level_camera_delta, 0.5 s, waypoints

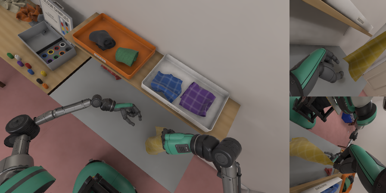R 154 569 104, -6 76 65, -89 26 -38, 0, tips 15 40 125, 17 50 125, 6 45 63, -10 43 56, -22 42 51. L 44 785 202, 57 40 -71, -78 -1 -63, 16, tips 15 -25 124, 15 -69 125, 6 -43 74, -10 -40 66, -22 -39 60. Base. Camera 978, 10 91 40, 99 -11 0

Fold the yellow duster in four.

R500500500500500500500t504531485i506471485m500500500r499499501l500500500 L500500500500500500499t500500501i500500500m500500500r500500500l500500500 B500500500
